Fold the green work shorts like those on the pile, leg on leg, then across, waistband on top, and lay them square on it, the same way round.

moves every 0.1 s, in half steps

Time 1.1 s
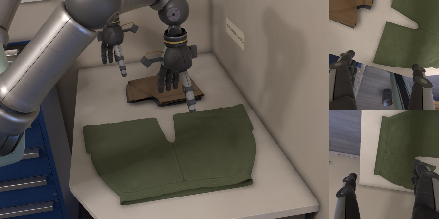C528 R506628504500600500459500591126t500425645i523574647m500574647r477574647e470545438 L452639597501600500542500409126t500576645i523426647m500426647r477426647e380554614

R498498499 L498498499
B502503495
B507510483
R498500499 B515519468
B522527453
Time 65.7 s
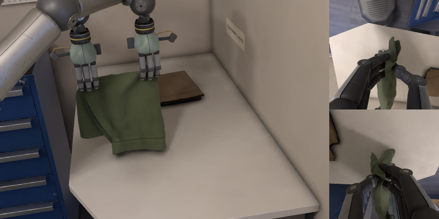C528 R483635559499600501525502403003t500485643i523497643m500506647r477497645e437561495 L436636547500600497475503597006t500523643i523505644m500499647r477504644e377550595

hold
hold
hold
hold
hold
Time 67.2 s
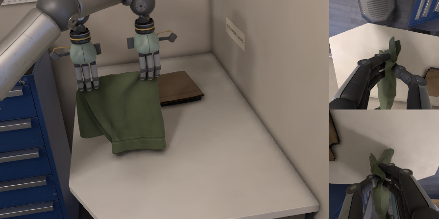C528 R483635559499600501525502403003t500485643i523497643m500506647r477497645e437561495 L436635547500600497475503597006t500523643i523505644m500499647r477504644e377550595

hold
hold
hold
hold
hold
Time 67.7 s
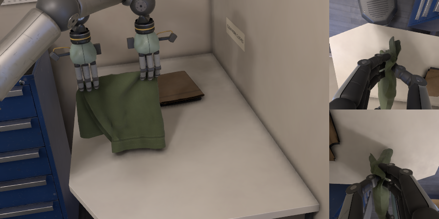C528 R483635559499600501525502403003t500485643i523497643m500506647r477497645e437561495 L436635547500600497475503597006t500523643i523505644m500499647r477504644e377550595

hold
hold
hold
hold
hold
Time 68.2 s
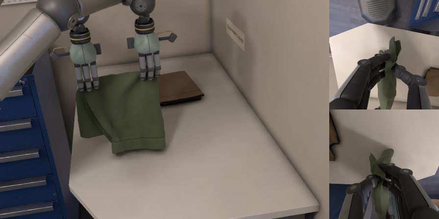C528 R483635559499600501525502403003t500485643i523497643m500506647r477497645e437561495 L436635547500600497475503597006t500523643i523505644m500499647r477504644e377550595

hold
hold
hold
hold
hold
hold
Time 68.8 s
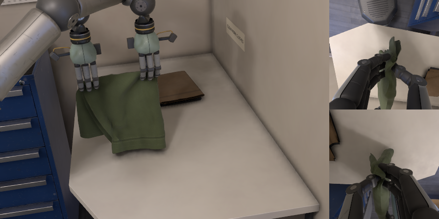C528 R483635559499600501525502403003t500485643i523497643m500506647r477497645e437561495 L436635547500600497475503597006t500523643i523505644m500499647r477504644e377550595

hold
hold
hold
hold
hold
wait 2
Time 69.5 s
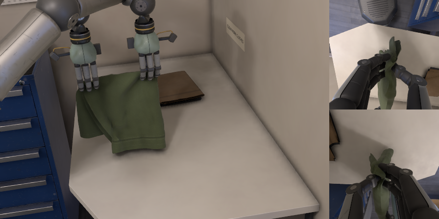C528 R483635559499600501525502403003t500485643i523497643m500506647r477497645e437561495 L436635547500600497475503597006t500523643i523505644m500499647r477504644e377550595

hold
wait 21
B501500500
B506503500
B513507501
B522510502
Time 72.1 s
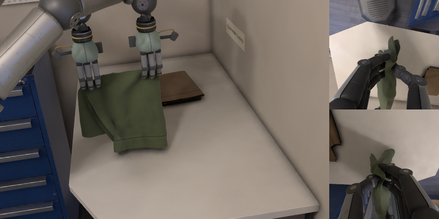C528 R485635562499600502525502403003t500485643i523497643m500506647r477497645e439562497 L438635550501600498475502597006t500523643i523505644m500499647r477504644e379550597

B530514502
B538518502
B543520503
B547522503
B549523503
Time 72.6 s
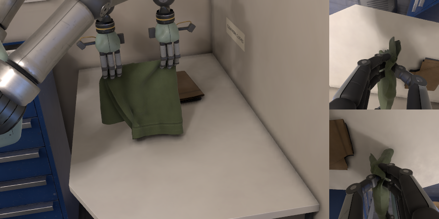C528 R500635584499600502526502404003t500485643i523497643m500506647r477497645e453562516 L453636571500600497474503597006t500523643i523505644m500499647r477504644e392550616

B551525503
B551524504
B551524504
B548523503
B543521503
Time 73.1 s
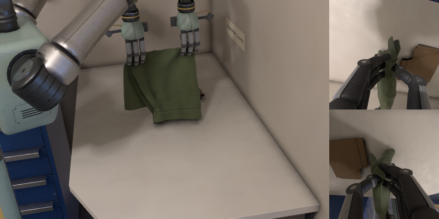C528 R518636610499600501528502404003t500485643i523497643m500506647r477497645e471561542 L471636597500600497473503596006t500523643i523505644m500499647r477504644e409550641

B537517503
B531514502
B523511501
B515507501
hold
